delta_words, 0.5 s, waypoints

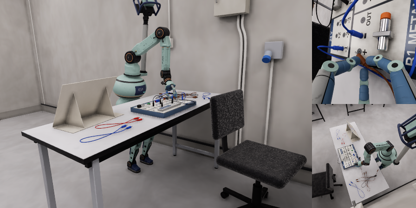R 135 373 1827, 23 67 -70, -22 74 64, 17, tips 0 -17 147, 14 5 145, -15 9 147. Base. Camera 1174, -1 23 97, 100 3 0

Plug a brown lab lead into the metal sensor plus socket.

R right 1 down 2 near 1 tipaway 0 close 13t500501500i493499501m517490490 B500500500
